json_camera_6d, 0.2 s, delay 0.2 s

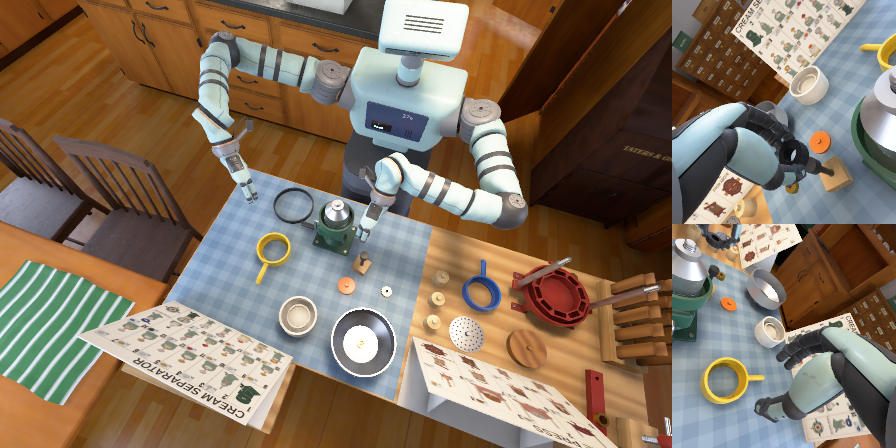R -240 -94 821, -3 47 88, 43 80 -41, 48, tips 13 9 104, 20 70 105, 5 70 105. L 83 22 862, -3 47 88, 43 -79 44, 24, tips 12 -21 104, 20 -58 105, 5 -57 105. Base. Camera 970, 3 -47 -88
{"right": {"position": [-0.240, -0.094, 0.821], "rotation": [0.900, -0.369, 0.230, 0.434, 0.803, -0.408], "gripper": 0.048, "thumb": [0.013, 0.009, 0.104], "index": [0.020, 0.070, 0.105], "middle": [0.005, 0.070, 0.105]}, "left": {"position": [0.083, 0.022, 0.862], "rotation": [-0.900, -0.396, 0.181, 0.434, -0.788, 0.437], "gripper": 0.024, "thumb": [0.012, -0.021, 0.104], "index": [0.020, -0.058, 0.105], "middle": [0.005, -0.057, 0.105]}, "base": [0.000, 0.000, 0.000]}

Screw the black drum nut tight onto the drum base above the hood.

{"right": {"position": [-0.240, -0.094, 0.821], "rotation": [0.900, -0.369, 0.230, 0.434, 0.803, -0.408], "gripper": 0.048, "thumb": [0.013, 0.009, 0.104], "index": [0.020, 0.070, 0.105], "middle": [0.005, 0.070, 0.105]}, "left": {"position": [0.029, -0.053, 0.836], "rotation": [-0.971, -0.224, 0.081, 0.235, -0.858, 0.457], "gripper": 0.009, "thumb": [0.013, -0.036, 0.100], "index": [0.019, -0.051, 0.103], "middle": [0.005, -0.050, 0.103]}, "base": [0.000, 0.000, 0.000]}
